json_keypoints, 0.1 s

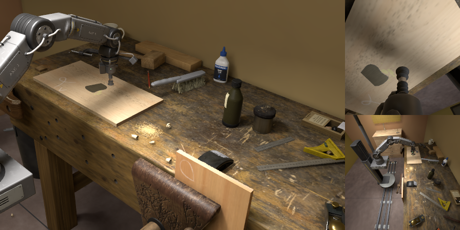R 662 88 80, 1 0 -100, -56 -83 -1, 40. Base. Camera -283 -1003 823, 66 54 -52, 65 -76 5
{"arm": {"points": [661.4, 87.9, 200.4, 679.3, 113.2, 80.6, 645.6, 63.6, 80.1]}, "base": [0.0, 0.0, 0.000]}

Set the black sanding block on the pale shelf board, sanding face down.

{"arm": {"points": [654.1, 37.9, 200.7, 671.9, 63.0, 80.9, 638.1, 13.4, 80.6]}}
